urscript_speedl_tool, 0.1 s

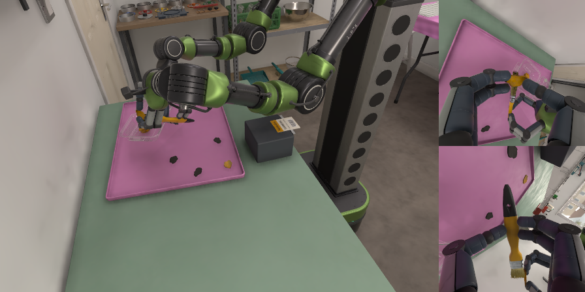R -155 480 698, 34 50 -79, 69 -71 -15, 15, tips 0 -16 129, 12 16 130, -12 16 130. L -234 397 609, -57 79 24, -35 -50 79, 17, tips 0 25 130, 12 -10 131, -12 -9 131. Base. Camera 1411, -5 64 77, 100 7 0

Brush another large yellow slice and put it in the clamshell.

speedl(in_tool([0.108, -0.013, 0.003, 0.00, 0.00, 0.00]), a=5) # right
rq_move(255) # right
set_thumb([0.000, 0.000, 0.000]) # right
set_index([0.000, 0.000, 0.000]) # right
set_middle([0.000, 0.000, 0.000]) # right
speedl(in_tool([0.000, 0.000, 0.000, 0.00, 0.00, 0.00]), a=5) # left
rq_move(250) # left
set_thumb([0.000, 0.000, 0.000]) # left
set_index([0.000, 0.000, 0.000]) # left
set_middle([0.000, 0.000, 0.000]) # left
set_base([0.000, 0.000, 0.00])
